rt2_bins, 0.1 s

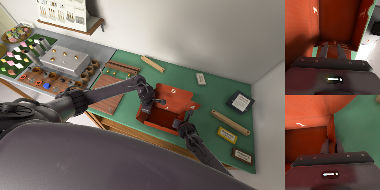R 450 -107 47, 51 1 -86, 2 -100 0, 23. L 452 104 78, 8 -11 -99, -100 -2 -8, 30. Base. Camera 113 23 840, 48 18 -86, 36 -93 0

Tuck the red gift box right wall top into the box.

0 128 125 127 126 128 128 210 128 128 128 128 128 128 186 128 128 128
